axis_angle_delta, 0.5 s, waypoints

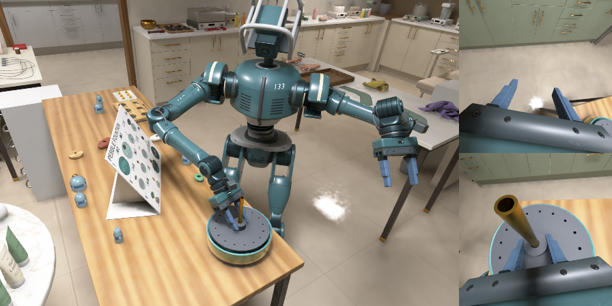R 560 13 88, 34 59 -74, 87 -49 1, 41. L 511 444 320, 61 26 -74, 39 -92 0, 70. Base. Camera 1263 104 820, -82 -16 -55, -22 97 5

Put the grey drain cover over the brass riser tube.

right position: -0.1 0.0 -0.9; rotation: 0.52 0.85 -0.08 0.6; gripper: 3.2
left position: 0.0 0.0 0.0
base: 0.0 0.0 0.0
